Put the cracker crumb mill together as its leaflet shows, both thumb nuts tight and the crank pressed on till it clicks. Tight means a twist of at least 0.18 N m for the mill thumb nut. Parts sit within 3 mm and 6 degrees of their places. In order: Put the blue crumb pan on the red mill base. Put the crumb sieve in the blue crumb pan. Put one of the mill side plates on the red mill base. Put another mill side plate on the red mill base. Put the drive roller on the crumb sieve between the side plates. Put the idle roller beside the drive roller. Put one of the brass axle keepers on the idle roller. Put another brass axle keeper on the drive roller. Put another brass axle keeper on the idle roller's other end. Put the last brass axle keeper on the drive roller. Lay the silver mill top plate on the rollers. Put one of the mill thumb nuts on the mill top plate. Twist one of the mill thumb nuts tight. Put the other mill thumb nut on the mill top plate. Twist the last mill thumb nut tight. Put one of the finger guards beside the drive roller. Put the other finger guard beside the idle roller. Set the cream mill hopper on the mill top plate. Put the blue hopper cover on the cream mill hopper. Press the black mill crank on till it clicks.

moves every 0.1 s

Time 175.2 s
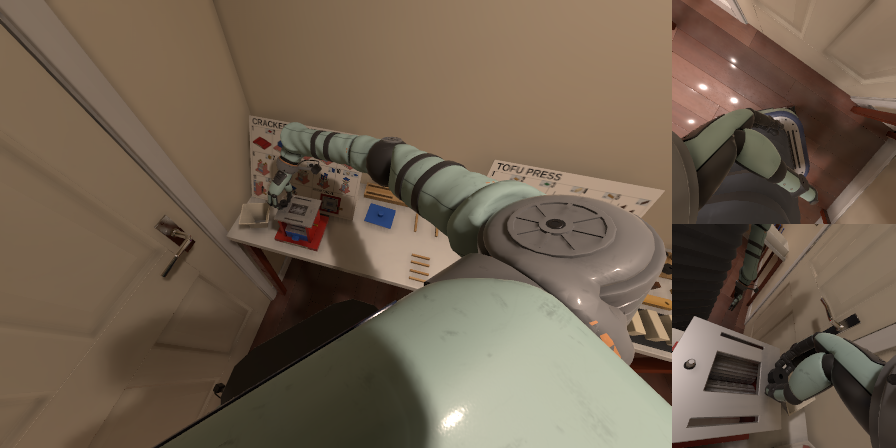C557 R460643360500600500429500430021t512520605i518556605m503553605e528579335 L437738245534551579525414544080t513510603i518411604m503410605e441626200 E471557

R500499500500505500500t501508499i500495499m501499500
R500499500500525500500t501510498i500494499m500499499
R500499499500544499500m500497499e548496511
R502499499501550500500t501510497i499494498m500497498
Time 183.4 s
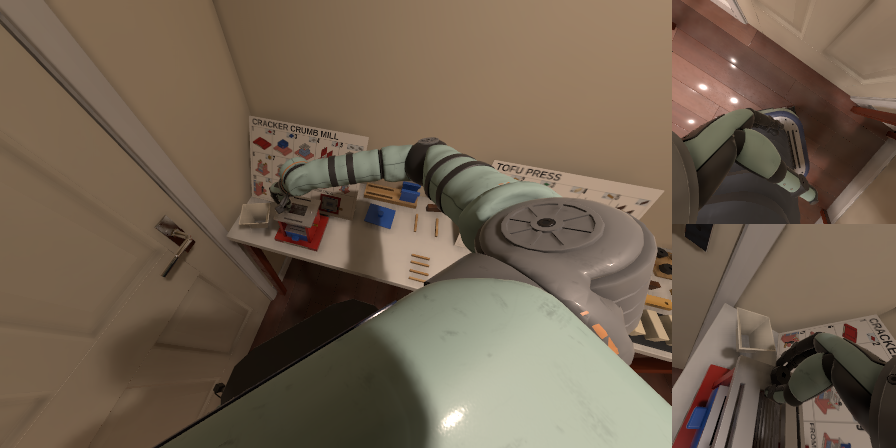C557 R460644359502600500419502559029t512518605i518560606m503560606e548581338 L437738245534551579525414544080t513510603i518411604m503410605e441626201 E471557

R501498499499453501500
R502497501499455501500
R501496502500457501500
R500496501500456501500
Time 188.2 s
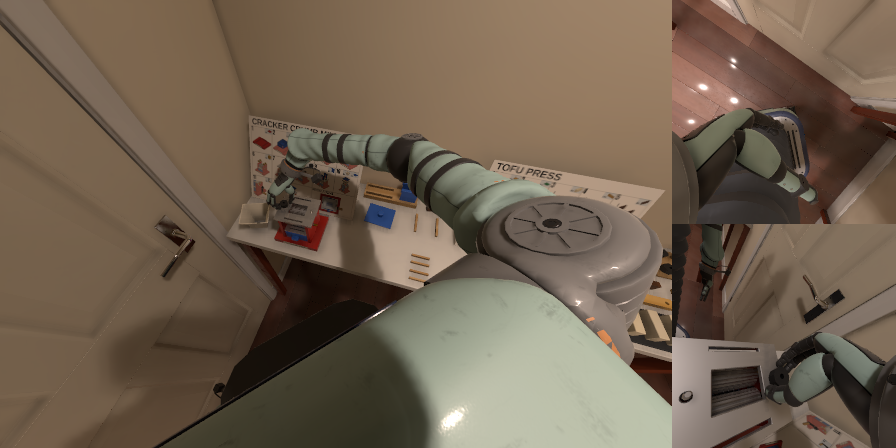C557 R460644360500600500416500445025t512520604i518557605m504558605e539578338 L437738245534551579525414545080t513510603i518411604m503410605e441626200 E471557

R500498499500468500500i500495500
R500498498501487499500t500503500i500495500m500495500
R501498499t500498500i500495500
R502498499500500500500i500495500m500495500
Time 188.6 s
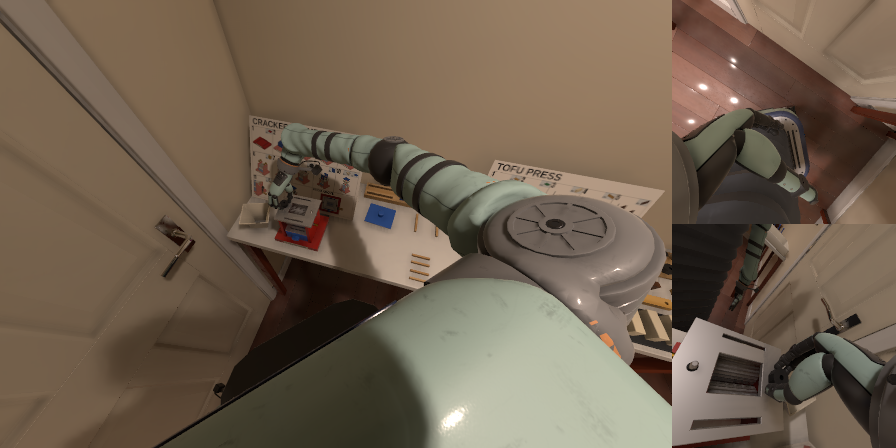C557 R461644360500600500429500430020t513520604i518553606m504554606e529579336 L437738245534551579525414544080t513510603i518411604m503410605e441626200 E471557

Rt500504499i500498499m500499499
R501498500t500512498i500495498m500498499
R500499501500516499500t501518496i499492497m500497498
R500499500500539499500i499490497m500495498e543497510
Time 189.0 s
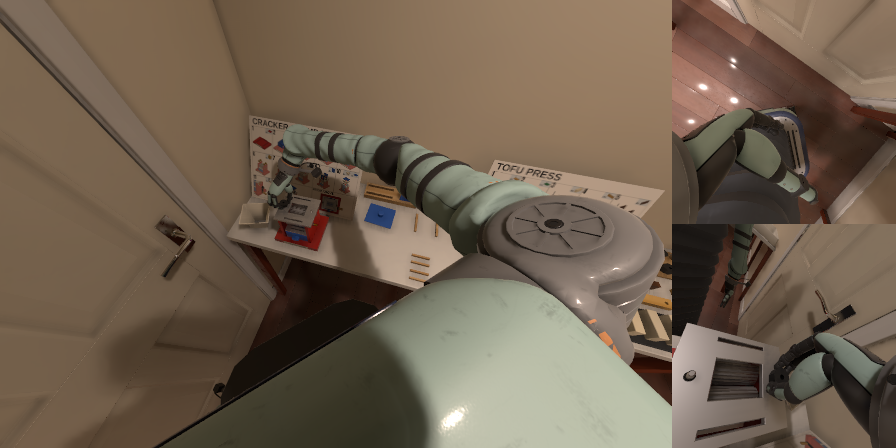C557 R460644360502600500417501444017t513524604i518552605m504555605e533579336 L437738245534551579525414544080t513510603i518411604m503410605e441626200 E471557

R502499499501550500500i499489496m500492497
R502499500501550501500
R501499500500547501500
R501499498500543501500t501515495e512489505
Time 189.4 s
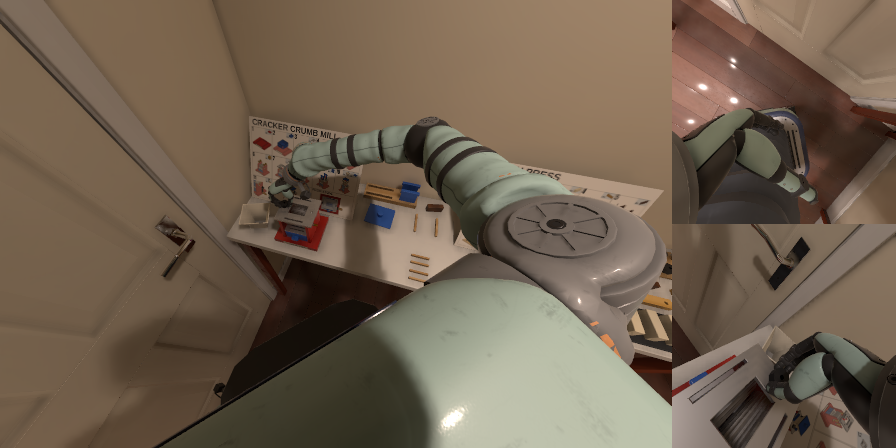C557 R460644360502600500401502514017t513523604i518552605m503554605e546572342 L437738245534551579525414544080t513510603i518411604m503410605e441626201 E471557

R500499498500540501500e512515495
R499499499500544501500
R500499500500551501500
R500498500501554501500
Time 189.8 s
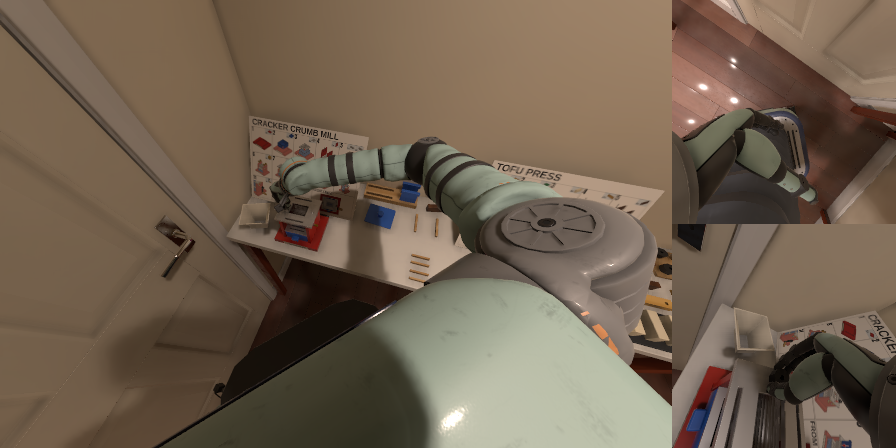C557 R460644360501600498434502575017t512523604i518551605m503554605e548580338 L437738245534551579525414545080t513510603i518411604m503410605e441626201 E471557

R500498499502554500500
R500499499501554500500
R500498499501554500500
R500498499501554499500
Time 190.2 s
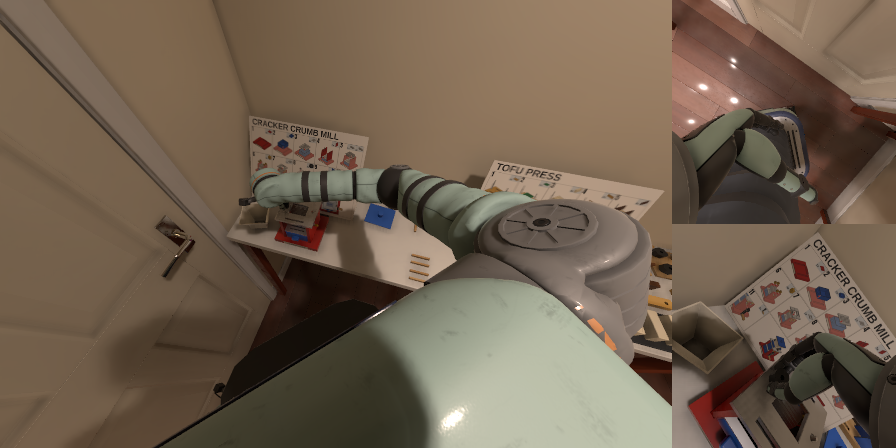C557 R460644361499600499511501599017t512523604i518551605m503554605e535591330 L437739245534551579525414545080t513510603i518411604m503410605e441626201 E471557

R500498498501552499500
R501498497501535499500
R501498496501514499500
hold
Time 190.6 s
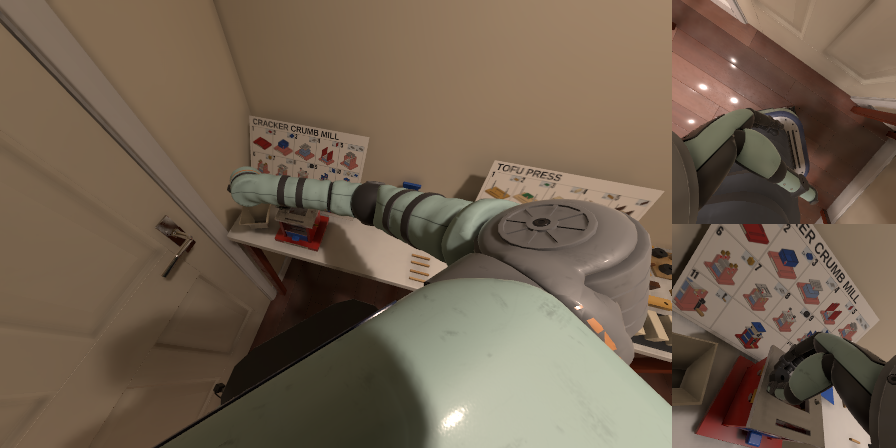C557 R460644361499600500551500586016t512523604i518551605m503554605e522595322 L438739245534551579525414544080t513510603i518411604m503410605e441626201 E471557

R501499498500500499500
hold
hold
R500498498500500500500t502513497i499492498m500494498
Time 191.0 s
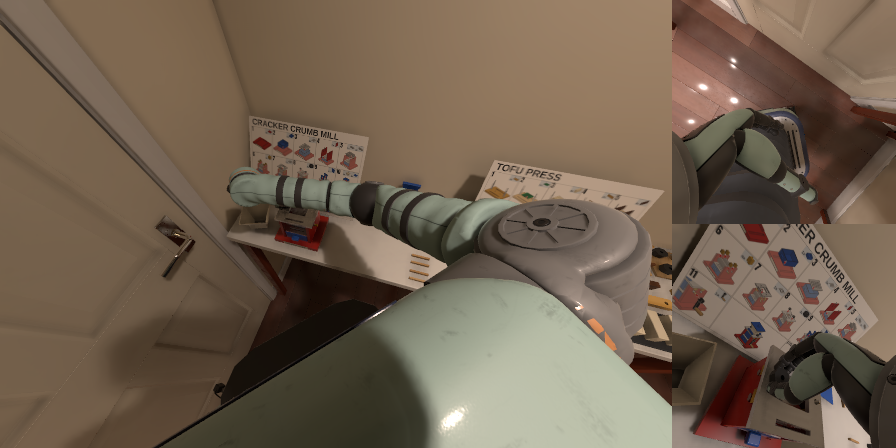C557 R460644361500600500551500586016t512523604i518551605m503554605e521594322 L437738245534551579525414544080t513510603i518411604m503410605e441626201 E471557

Rt501505499i500497499m500497499
Rt500499500i500500499m500501500
R501499498500497500500i500501500e503497504
R501499498500480500500t500498500i500501500m500501500
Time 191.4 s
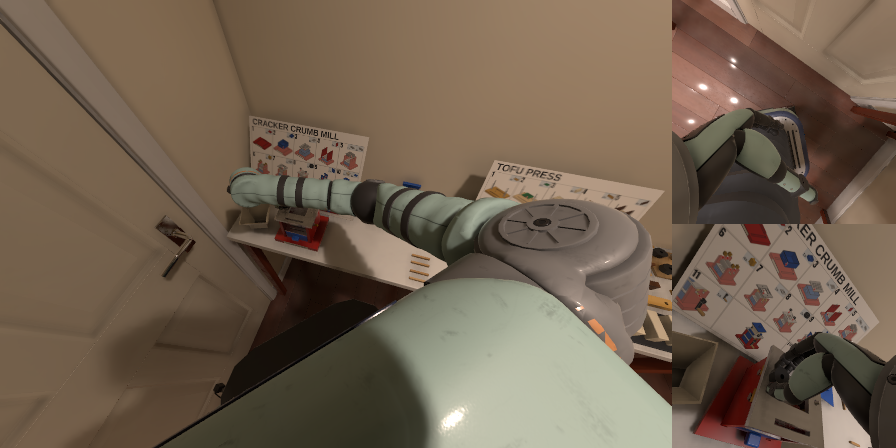C557 R460644361500600500545500589020t513522604i518555605m503556606e521594323 L437739245534551579525414544080t513510603i518411604m503410605e441626201 E471557

R501498498499462500500t500497500i500501500m500502500
R501498498499455500500t500495500i500502500m500504500
R501499498499453501500i500502499e539485521
R501499499499452501500t500499500
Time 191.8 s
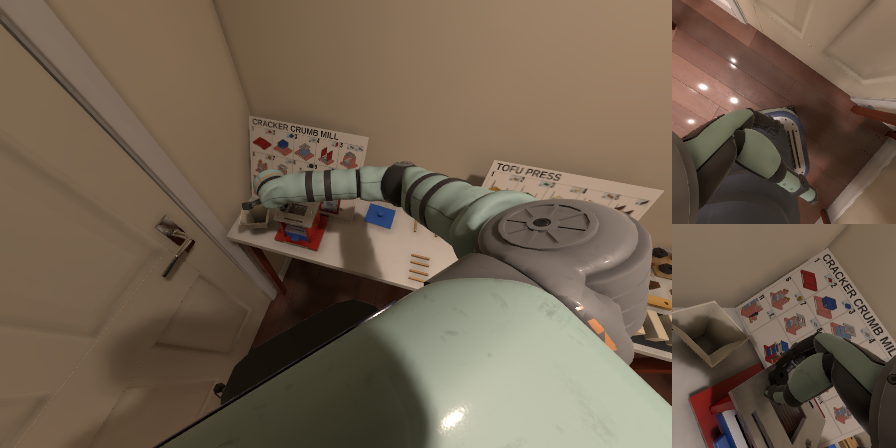C557 R460644360500600500488500599027t513518604i518558606m503559606e537590332 L437738245534551579525414544080t513510603i518411604m503410605e441626201 E471557

R501498499499452500500
R501498498499453500500i500502500e528479514
R501498498499453501500
R501498499499452501500
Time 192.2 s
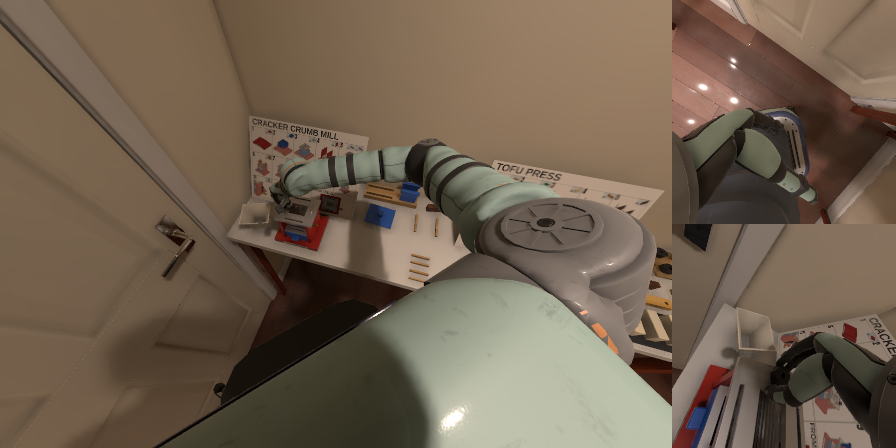C557 R460645360502600499419502559028t513519604i518559605m503560606e549581338 L437738245534551579525414544080t513510603i518411604m503410605e441626201 E471557

R501498499499452501500
R501497500499455501500
R501497502500457501500
R500497501500456501500m500500499
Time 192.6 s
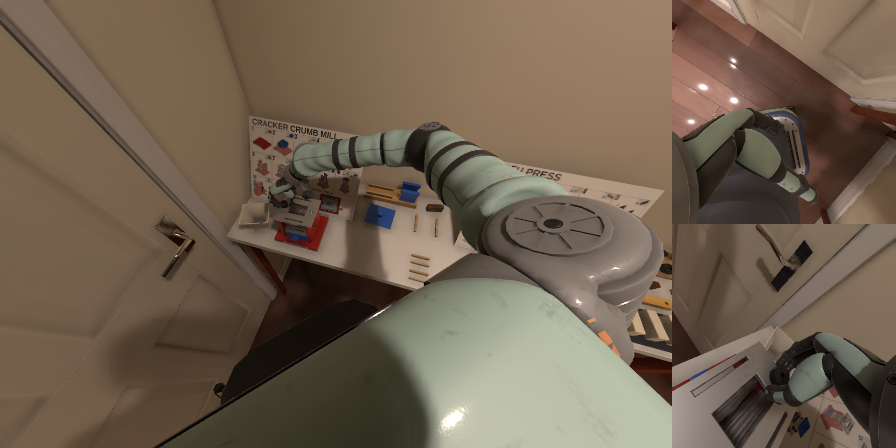C557 R460644360502600501400502503028t513519604i518559605m503560606e548574340 L437738245534551579525414544080t513510603i518411604m503410605e441626201 E471557

R500497499499454501500t500501500m500497499
R500497498499453501500t500504500i500496500m500494499
R500498498500454500500m500495500
R500498498500469500500t500504500m500496500
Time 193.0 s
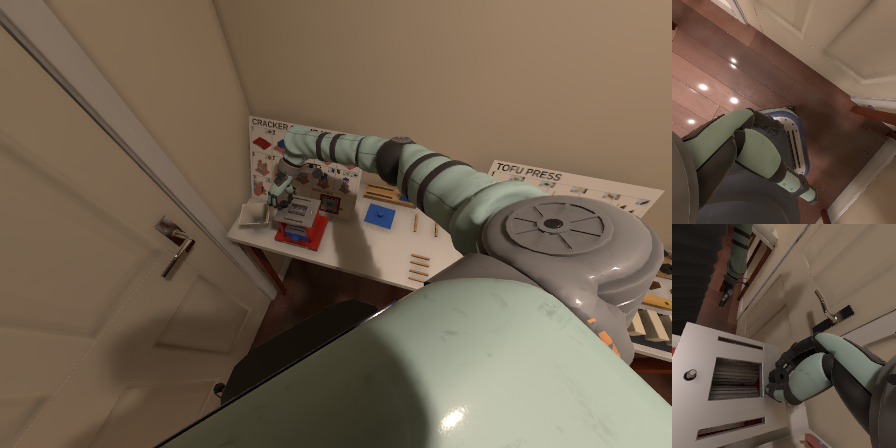C557 R460644360500600500426500433022t513521604i518556605m503555605e533579336 L437738245534551579525414545080t513510603i518411604m503410605e441626200 E471557

R500498499500488499500t500498500i500496500m500496500
Rm500501500
Ri500496500
Rt500503500i499500500m500499500
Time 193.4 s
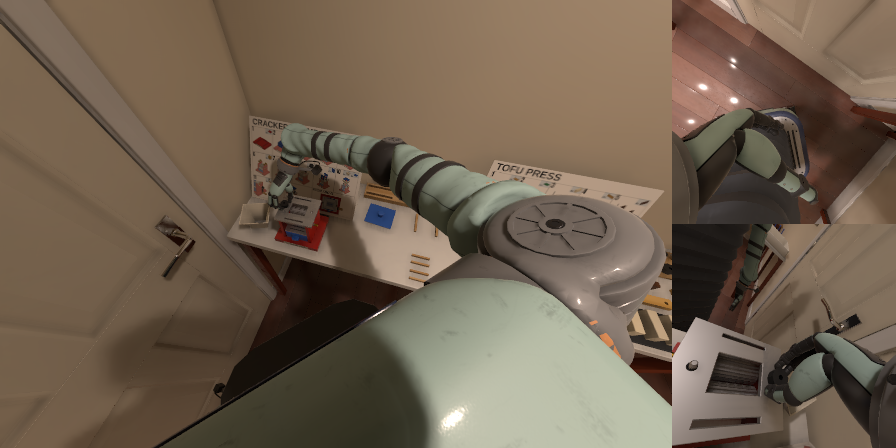C557 R460644360500600500429500429022t513519604i518554605m503555605e529579336 L437738245534551579525414544080t513510603i518411604m503410605e441626201 E471557

R501499499500502500500t500509499i500496499m500496499
R500499500500519500500t500511498i500495498
R500499500501540500500m501496499
R502499499501549500500t502510497i499494498e546491512
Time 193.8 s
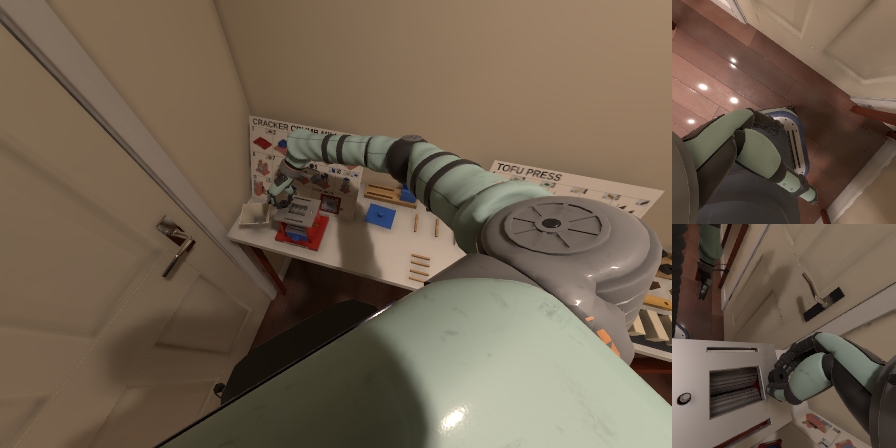C557 R460644360502600501407502463019t512522604i518554605m503554605e539579338 L437738245534551579525414544080t513510603i518411604m503410605e441626201 E471557

R502499499500550500500t502511497i499493498m501495498
R501499499500547501500t502513497i499492498
R500499498500542502500t502514496i499491497m500494498e513493503
R499499497499540501500e512520493
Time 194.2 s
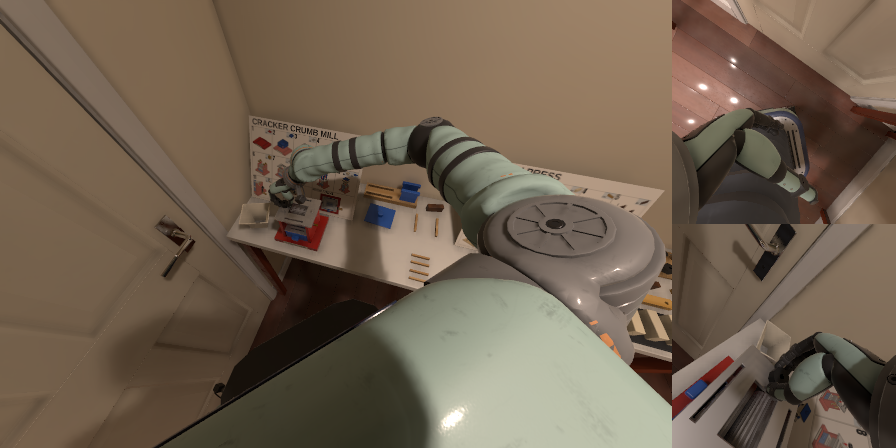C557 R460644360502600499405502530018t512523604i518553605m504554605e548572341 L437738245534551579525414544080t513510603i518411604m503410605e441626200 E471557

R500499498500545500500
R501499500501551501500
R500498500502554501500
R500498500501555500500
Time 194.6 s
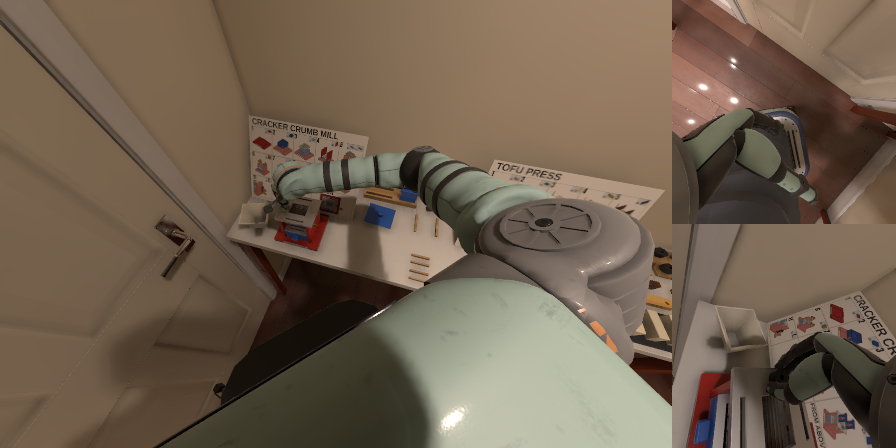C557 R460644360500600498453501588017t513523604i517552604m503554605e546584336 L437738245534551579525414545080t513510603i518411604m503410605e441626200 E471557

R500499500501555500500
R500499500501554499500
R500498500501554499500
R501498499501552499500t502511497i500494498m500495498e452507476
